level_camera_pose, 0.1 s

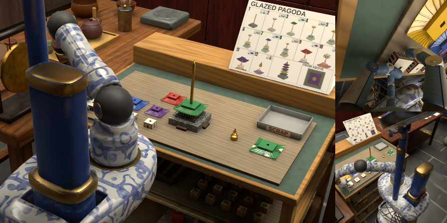R -266 956 1698, 40 89 -22, 78 -46 -42, 54, tips 0 16 116, 39 22 147, -39 22 147. Base. Camera 1777, 2 50 87, 100 -4 0
R434739675540589478578454458054t500500500i500500500m500500500 B500500500

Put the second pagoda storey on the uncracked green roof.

R434739675540589478578454458046t500500501i490494501m510495501
